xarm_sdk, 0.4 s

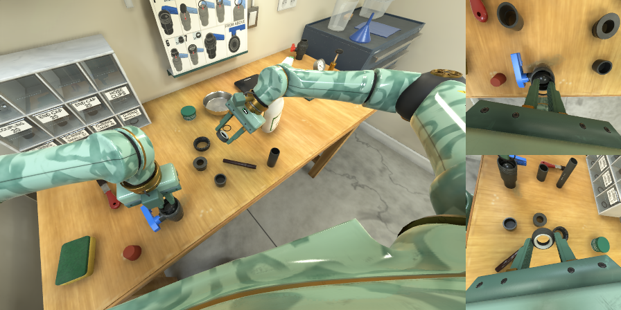R 485 -106 136, 4 66 -75, 80 42 42, 44. L 330 96 110, 0 0 -100, 9 -100 0, 17. Base. Head -17 54. Camera 129 -22 532, 56 -17 -81, -30 -96 0
right.set_servo_cartesian([484.6, -106.3, 135.9, 150.8, -30.8, 133.7])
right.set_gripper_position(337)
left.set_servo_cartesian([329.9, 95.8, 110.1, 179.9, -0.2, 5.1])
left.set_gripper_position(133)
base.move(0.0, 0.0, 0.0)
head.move(-17.2, 54.4)

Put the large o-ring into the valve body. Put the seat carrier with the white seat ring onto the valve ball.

right.set_servo_cartesian([482.5, -103.7, 136.1, 150.0, -32.0, 134.1])
right.set_gripper_position(321)
left.set_servo_cartesian([328.5, 96.3, 108.9, 179.7, 0.1, 4.8])
left.set_gripper_position(146)
